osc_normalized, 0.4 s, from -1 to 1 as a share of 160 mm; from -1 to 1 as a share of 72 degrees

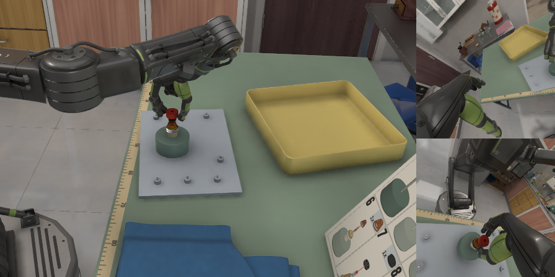R 503 -271 106, 1 0 -100, -67 74 -1, 33, tips 15 23 124, 24 71 126, 7 71 125, -10 40 66, -21 39 59. L 426 36 320, 0 0 -100, -100 0 0, 96, tips 15 12 123, 21 -106 124, 4 -106 125, -13 -107 122, -28 -104 102. Base. Camera 241 -1106 674, 31 75 -59, 93 -36 4

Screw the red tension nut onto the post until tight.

[-0.007, -0.002, 0.005, -0.001, 0.001, 0.503, 0.31, 0.000, 0.000, 0.000, 0.000, 0.000, 0.000, 0.000, 0.000, 0.000, 0.000, 0.000, 0.000, 0.000, 0.000, 0.000, 0.000, 0.000, 0.000, 0.000, 0.000, 0.000, -1.00, 0.000, 0.000, 0.000, 0.000, 0.000, 0.000, 0.000, 0.000, 0.000, 0.000, 0.000, 0.000, 0.000, 0.000, 0.000, 0.000, 0.000, 0.000]
